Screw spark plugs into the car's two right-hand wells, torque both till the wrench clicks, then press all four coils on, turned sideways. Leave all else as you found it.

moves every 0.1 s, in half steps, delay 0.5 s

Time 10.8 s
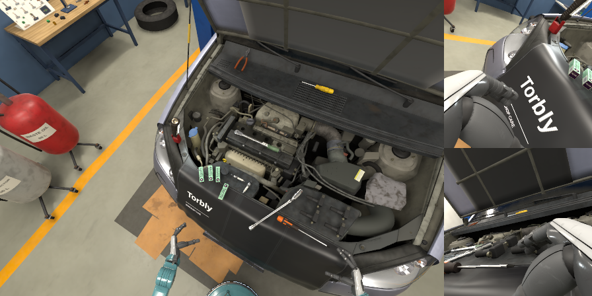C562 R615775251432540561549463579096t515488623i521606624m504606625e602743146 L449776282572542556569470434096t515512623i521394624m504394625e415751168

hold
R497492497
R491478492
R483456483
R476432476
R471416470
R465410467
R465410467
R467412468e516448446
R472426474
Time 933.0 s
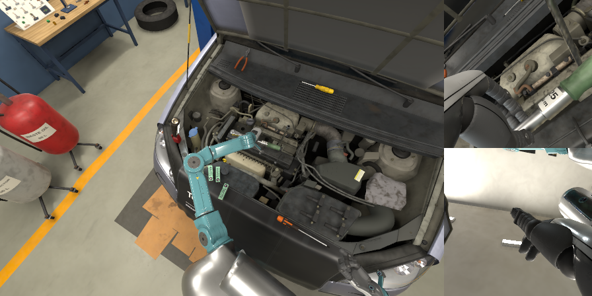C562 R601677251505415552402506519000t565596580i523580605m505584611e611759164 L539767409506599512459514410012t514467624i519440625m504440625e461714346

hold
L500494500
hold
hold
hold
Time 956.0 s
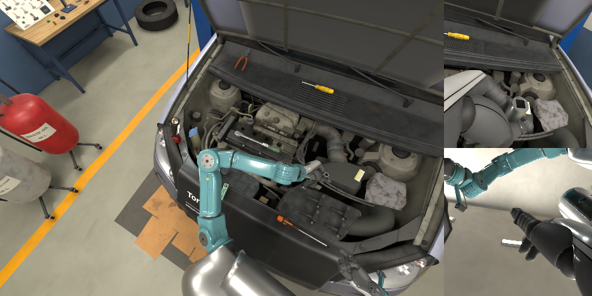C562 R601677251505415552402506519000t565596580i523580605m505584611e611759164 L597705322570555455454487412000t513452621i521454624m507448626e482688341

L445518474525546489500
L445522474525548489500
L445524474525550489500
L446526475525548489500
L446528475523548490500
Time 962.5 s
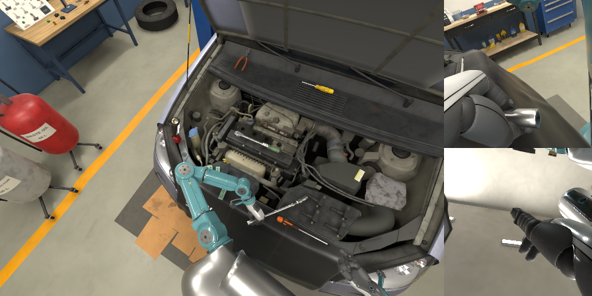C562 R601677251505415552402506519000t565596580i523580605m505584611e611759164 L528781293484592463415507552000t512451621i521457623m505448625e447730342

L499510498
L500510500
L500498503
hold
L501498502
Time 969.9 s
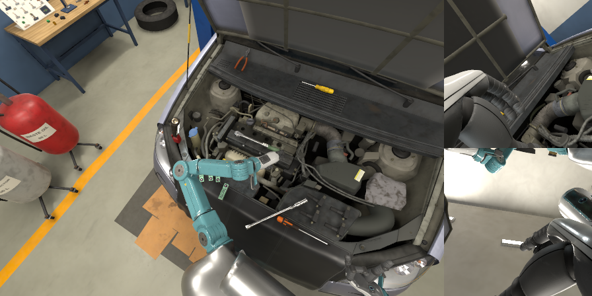C562 R601677251505415552402506519068t521491624i515604624m506545579e611759164 L554721351543587525425550457046t515484624i521423625m504423625e450722343

R607490483473522545500t500503500i500500501
R622492473473526551500t500502500
R626498462475528554500
R625502449478530554500
R619506436481532554500i500500499
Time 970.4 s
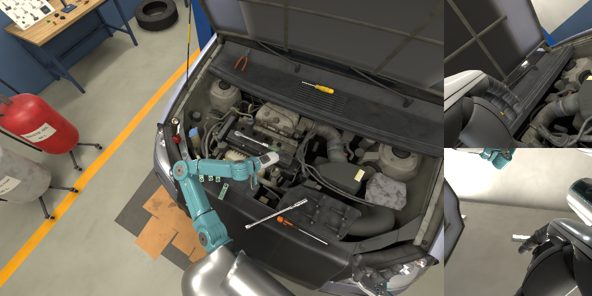C562 R609677251516419557403497524060t515495624i515596625m506544575e611758162 L554721351543587525425550457046t515484624i521423625m504423625e450722343

R611510424486532554500
R603514415489532555500
R596516406492532552500
R585518397497532551500
R575522389499532551500
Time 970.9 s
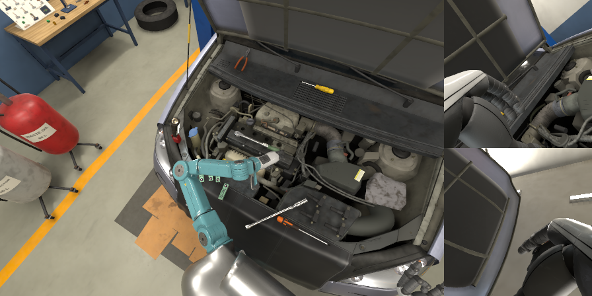C562 R643677241562452562422463550058t515497625i515596626m506544575e610747144 L554721351544587525425550457046t515484624i521423625m504423625e450722343

R565524382501534550500
R554528376504534550500
R543532372507532550500
R530534370509530550500
R519536369514530549500
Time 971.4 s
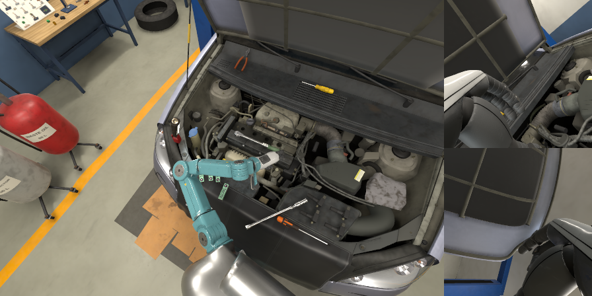C562 R670683216591494542464439570058t515497625i515597625m506544575e603732125 L554721351544587525425550457046t515484624i521423625m504423625e450722343

R507538369515530548500
R495542369518530548500
R480544371521530548500
R469546373524530548500
R459548377527528549500e438498472
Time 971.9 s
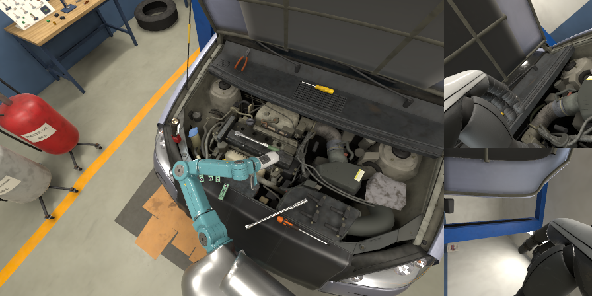C562 R682693182592536516515430570058t515497625i515597625m506544575e590723112 L554721351543587525425550457046t515484624i521423625m504423625e450722343

R447550382529526549500
R437552388532526549500
R425554396534526548500
R414554405537524548500
R404554414541520547500
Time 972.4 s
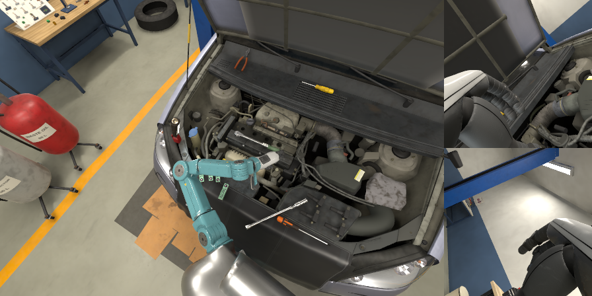C562 R677706147571571504562436546058t515497625i515597625m506544575e575721102 L554721351544587525425550457046t515484624i521423625m504423625e450722343

R394554425545518546500e425512491
R390552435547516544500e429516495
R389548449545514543500e431516500
R400540462541510538500
R425530475532506528500
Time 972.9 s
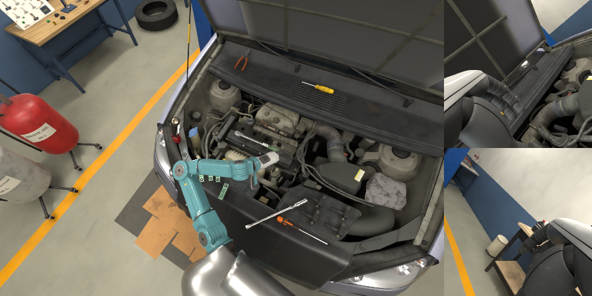C562 R656721120537591518591461511058t515497625i515597625m506544574e556720096 L554721351543587525425550457046t515484624i521423625m504423625e450722343

R454518484520502517500
R481508493
R496502498503500503500
hold
hold
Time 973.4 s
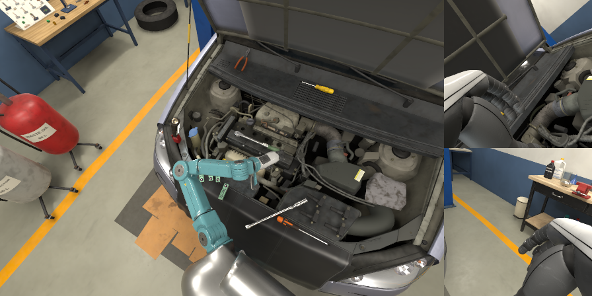C562 R627732107508585551599496490058t515497625i515597625m506544574e537724095 L554721351543587525425550457046t515484624i521423625m504423625e450722343

hold
hold
R501502502
R503502503
hold
hold
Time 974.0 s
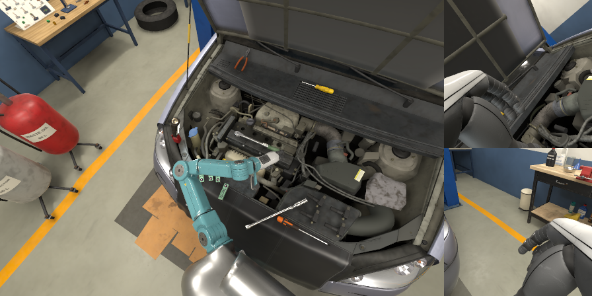C562 R623734106504582557599502490058t515497625i515597625m506544574e534725096 L554721351543587525425550457046t515484624i521423625m504423625e450722343

hold
B500500503
B500501513
B499503528
B499504543
B499505556
B498506565
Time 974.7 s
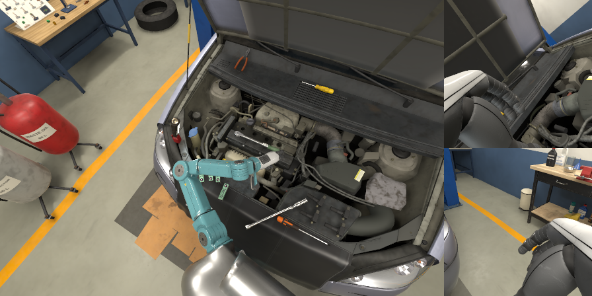C562 R623734106504582557599502490058t515497625i515597625m506544574e534725096 L554721351543587525425550457046t515484624i521423625m504423625e450722343

B498506569
B498506567
B498506562
B499505553
B499503540
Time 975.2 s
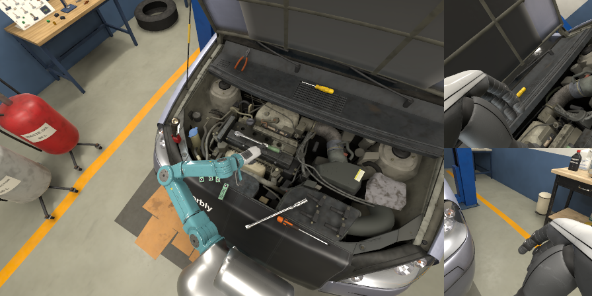C562 R636734128496582557600502505058t515497625i515597625m506544574e547725103 L531721360539587531432550446046t515484624i521423625m504423625e432722338

B500502524
B500501510
B500501511
B500502524
B501504541
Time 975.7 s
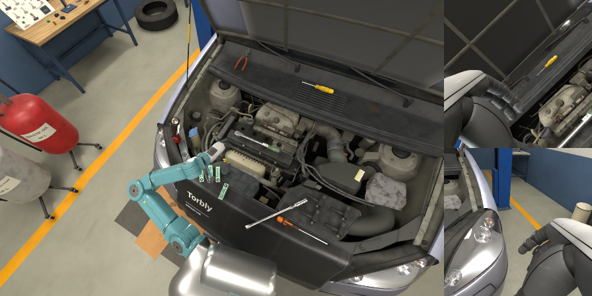C562 R648734166483582554596502528058t515497625i515597625m506544574e568724121 L493721367531586539447550432046t515484624i521423625m504423625e401722322

B501505555
B501506564
B501506568
B501506568
B500506564
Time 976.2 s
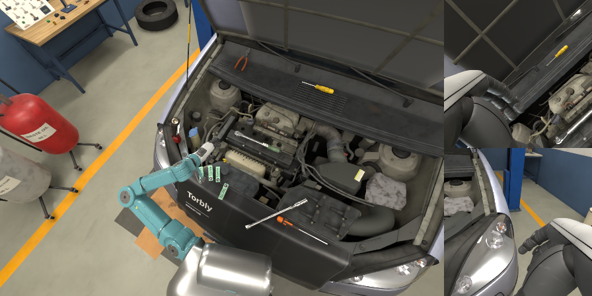C562 R651734179478582553594502535058t515497625i515597625m506544574e574725128 L481721368528587542452550428046t515484624i521423625m504423625e392722316

B500505556
B500504544
B501502529
B501501514
B500501509
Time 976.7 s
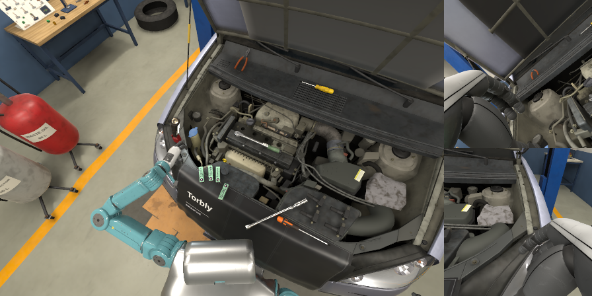C562 R652734223466582546582502557058t515497625i515597625m506544574e590725154 L441721364517587547471550418046t515484624i521423625m504423625e368722293

B501502519
B502503536
B502504550
B503505561
B503505567
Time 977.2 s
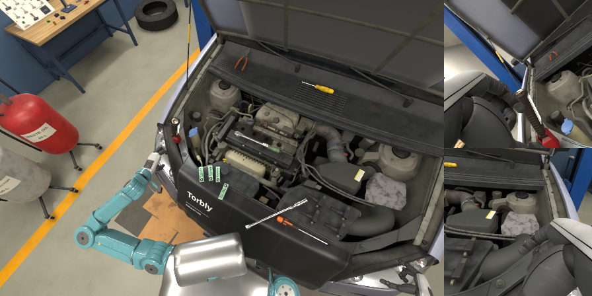C562 R649734244461582541575502566058t515497625i515597625m506544574e596724170 L421721358511587549481550415046t515484624i521423625m504423625e357722276

B503505569
B503505566
B503505560
B502504549
B502503535
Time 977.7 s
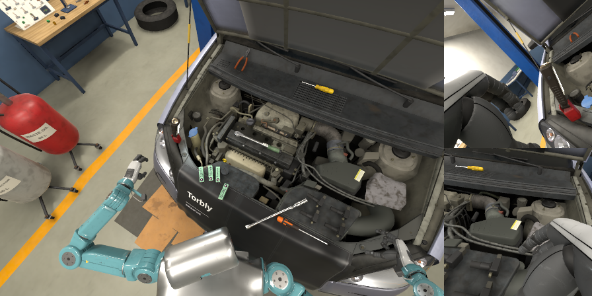C562 R640734273454582534562502578058t515497625i515597625m506544574e600725189 L396721347503586550496550414046t515484624i521423625m504423625e348722258

B501501518
hold
hold
hold
hold
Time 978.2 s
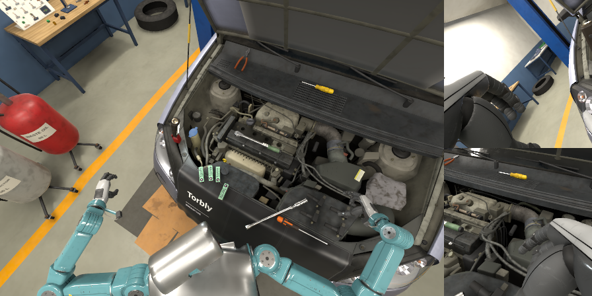C562 R621734308448582523543502590058t515497625i515597625m506544574e601724219 L367722327492587549515550415046t515484624i521423625m504423625e339722228

hold
hold
R510508496501500502500
R523518493503500503500
R539532487504502507500
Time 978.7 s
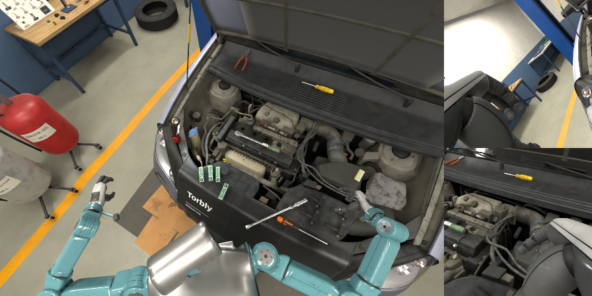C562 R620734311448582522542502591058t515497625i515597625m506544574e600724223 L365721325491587549517550415046t515484624i521423625m504423625e339722224

R554542482506502510500
R564550479508502512500
R569554479508502512500
R571554478508502512500
R568552478506502510500
R559554480505502509500
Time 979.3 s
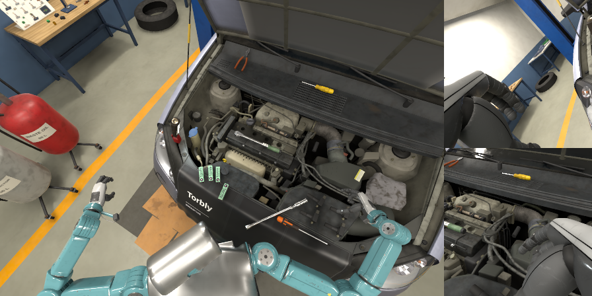C562 R624738310445580524542502591058t515497625i515597625m506544574e601727223 L365721325490587549517550415046t515484624i521423625m504423625e339722223

R548552485504502507500
R532548491504502505500
R516542494
R506532498500500500500
R502522499
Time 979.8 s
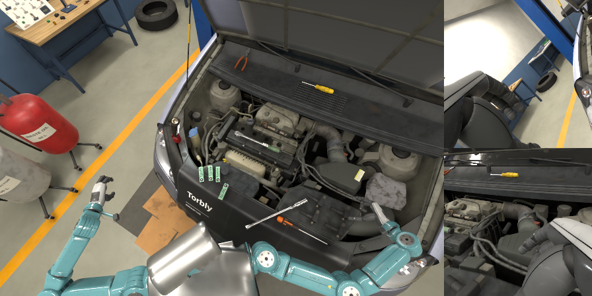C562 R641751304437572530544500590058t515497625i515597625m506544574e603733231 L365721325491587549517550415046t515484624i521423625m504423625e339722223

hold
R500504500
hold
hold
hold
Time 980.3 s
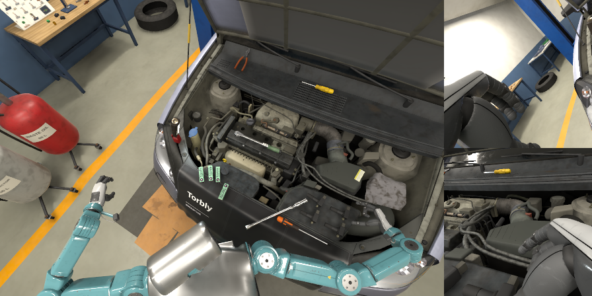C562 R649763302434568533544499590058t515497625i515597625m506544574e605736239 L365721325491587549517550415046t515484624i521423625m504423625e339722223

R498506501
R495514504
R494526505
R491534508
R491536508497500500500
R492532507
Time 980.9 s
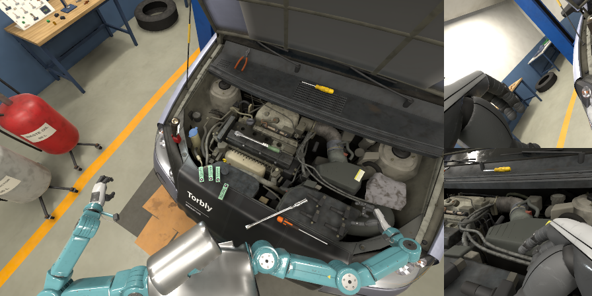C562 R649764302434568533544499590058t515497625i515597625m506544574e605737239 L365721325490587549517550415046t515484624i521423625m504423625e339722223

R494528505
R495524504
R498516501
R497510500
hold
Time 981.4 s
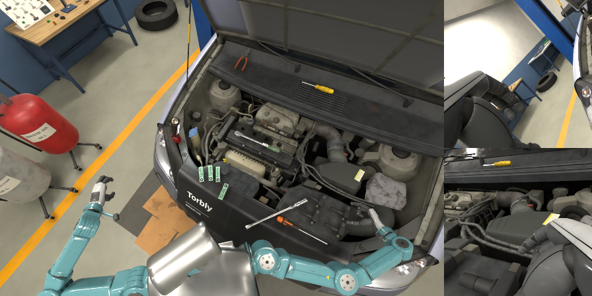C562 R647772304434568532544500590058t515497625i515597625m506544574e604741238 L365721325490587549517550415046t515484624i521423625m504423625e339722223

R500502500
hold
hold
hold
Rt500504500i500493500
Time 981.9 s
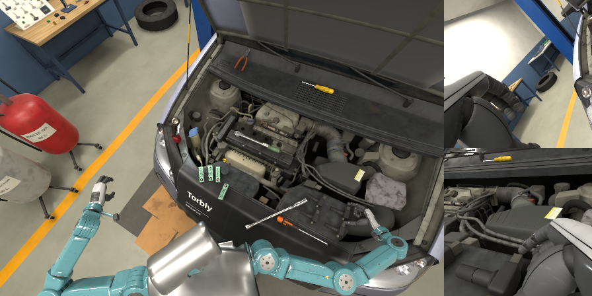C562 R646777304434568532544500590058t515497625i515597625m506544574e604743238 L365721325490587549517550415046t515484624i521423625m504423625e339722223

hold
Rt500504500i500494500
Rt500504500i500494500
Rt500504500i500493500
Rt500504500i500494500
Rt500504500i500494500
Rt500504500i500494500
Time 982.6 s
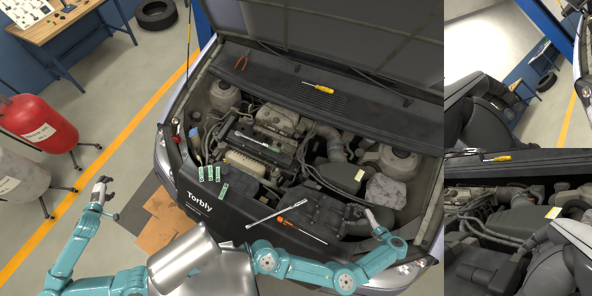C562 R646777304434568532544500590052t515500625i515591625m506544574e604743238 L365721325490587549517550415046t515484624i521423625m504423625e339722223

Rt500504500i500500501
Rt500499500i500499500
Rt501512500i501487499m500499498
Rt501524498i502474495m500500497
Rt502534495i503467492m500500497
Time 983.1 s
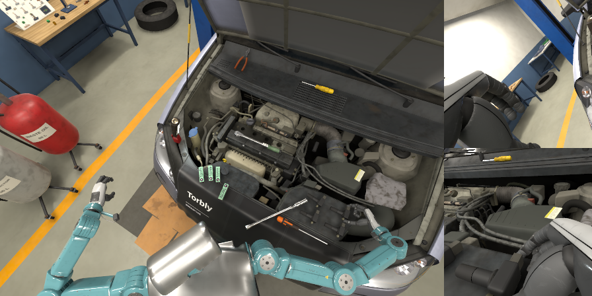C562 R646777304434568532544500590043t515506625i515583625m506544574e604743238 L365721325490587549517550415046t515484624i521423625m504423625e339722223

Rt502533494i503470492m500500497
Rt503535493i504469491m500500497
Rt503535493m500500497
Rm500500497
hold
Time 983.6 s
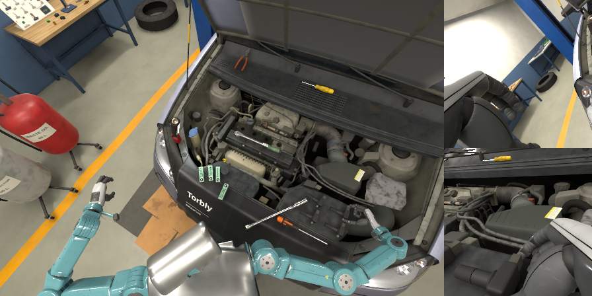C562 R646777304434568532544500590038t515508625i515579625m506544573e604743238 L365721325490587549517550415046t515484624i521423625m504423625e339722223

Rm501500497
hold
Rm500500497
R500498500
hold
Rm500501499
hold
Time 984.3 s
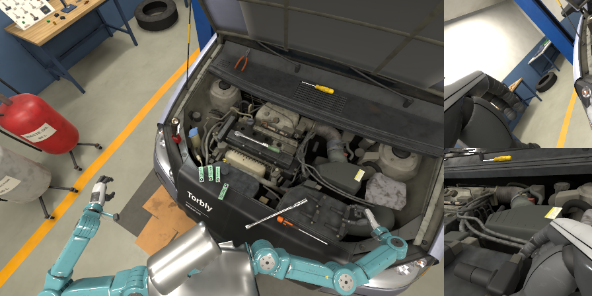C562 R646777304435568532544500590036t515509625i515577625m506544566e604743238 L365721325490587549517550415046t515484624i521423625m504423625e339722223

hold
R499494498
R499488498
R500476500
R498466501
R494452505
R489442509
R486436512
R486438515
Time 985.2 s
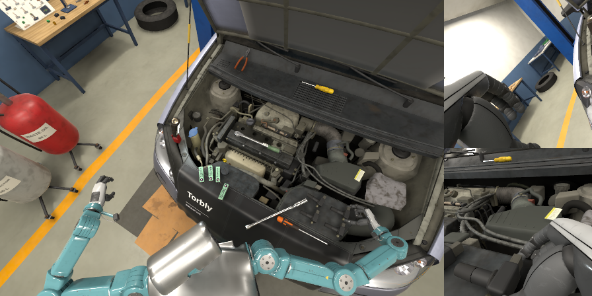C562 R646776304435569532544500590037t515509625i515577625m506545563e604743237 L365721325490587549517550415046t515484624i521423625m504423625e339722223

R488450511
R491466508
R497484503
hold
R500498500
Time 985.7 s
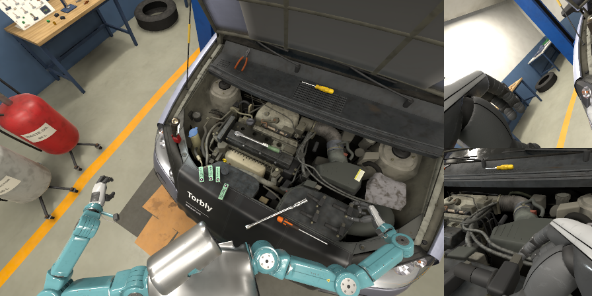C562 R644763306435569532544500590037t515509625i515577625m506545563e604738235 L365721325490587549517550415046t515484624i521423625m504423625e339722223

hold
hold
R500500500
hold
hold
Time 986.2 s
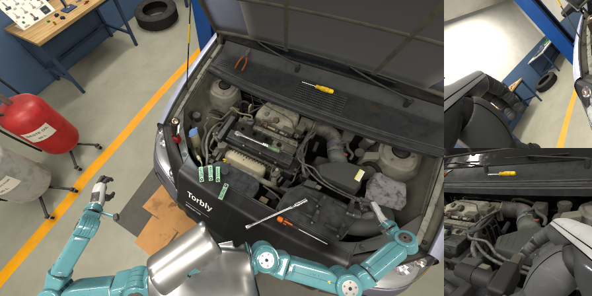C562 R642755308435569532544500590037t515509625i515577625m506545563e604736234 L365721325490587549517550415046t515484624i521423625m504423625e339722223

R489496515502494493500
R476490537504488483500
R456484565509478471500
R440480587511470458500
R429478602513466451500
R426478607513464448500
R425476608515462447500
R423478607515462447500
R422478608516462449500
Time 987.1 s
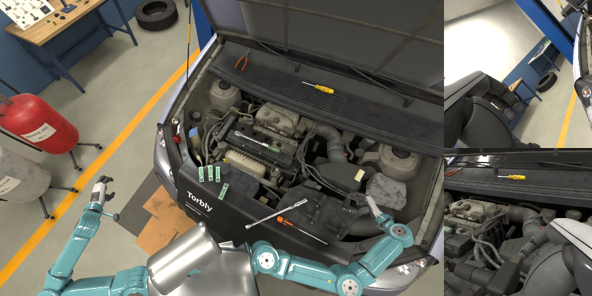C562 R637754315440575529536493593037t515509625i515577625m506545563e604736236 L365721325490587549517550415046t515484624i521423625m504423625e339722223

R422478608516462449500
R422480605515462447500
R424482604513464448500
R425488606515464450500
R429498607513466451500
